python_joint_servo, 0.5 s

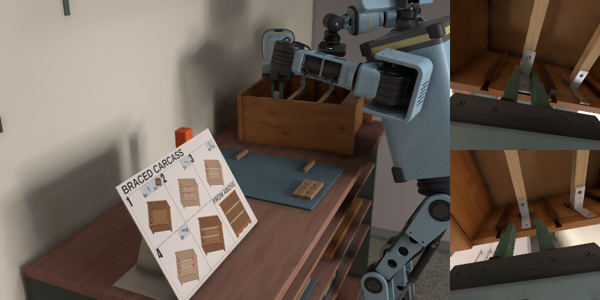R joints 137 59 -115 103 -78 88 -59, 473 -352 219, 1 -5 -100, 98 19 0, 34. L joints 118 5 -97 68 -80 89 -18, 542 -1 187, 0 3 -100, -99 -17 0, 19. Torso joints 465. Base. Camera -406 1765 750, 52 -77 -36, -83 -55 -2
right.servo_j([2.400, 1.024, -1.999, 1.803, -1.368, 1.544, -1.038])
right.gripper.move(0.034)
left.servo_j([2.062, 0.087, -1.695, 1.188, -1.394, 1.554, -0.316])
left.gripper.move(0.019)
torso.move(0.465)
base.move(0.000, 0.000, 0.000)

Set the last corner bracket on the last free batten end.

left.servo_j([2.038, 0.150, -1.702, 1.263, -1.415, 1.513, -0.318])
left.gripper.move(0.000)
